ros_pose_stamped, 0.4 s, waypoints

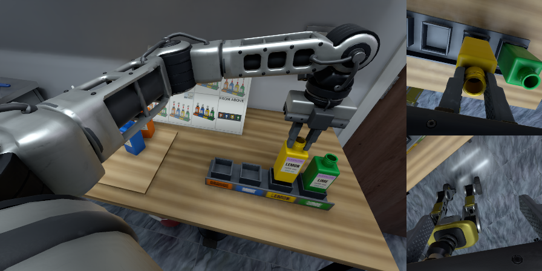R 310 -211 444, 0 0 -100, 0 -100 0, 110. L 480 49 176, 0 0 -100, 39 -92 0, 25. Base. Head 37 42. Camera 107 50 470, 59 45 -67, 60 -80 0
right_pose: {position: {x: 0.3096, y: -0.2114, z: 0.4440}, orientation: {x: -1.000, y: 0.000, z: 0.000, w: 0.000}}
right_gripper: {position: 0.1100}
left_pose: {position: {x: 0.4802, y: 0.0493, z: 0.1763}, orientation: {x: -0.980, y: -0.201, z: 0.002, w: 0.001}}
left_gripper: {position: 0.0251}
base: {forward: 0.0000, left: 0.0000, turn_left: 0.000}
head: {pan: 0.645, tilt: 0.735}

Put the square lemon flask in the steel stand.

right_pose: {position: {x: 0.3096, y: -0.2116, z: 0.4444}, orientation: {x: -1.000, y: 0.000, z: 0.000, w: 0.000}}
left_pose: {position: {x: 0.4802, y: 0.0493, z: 0.1503}, orientation: {x: -0.980, y: -0.201, z: 0.002, w: 0.001}}
left_gripper: {position: 0.0141}
base: {forward: -0.0006, left: 0.0001, turn_left: 0.000}
head: {pan: 0.643, tilt: 0.733}
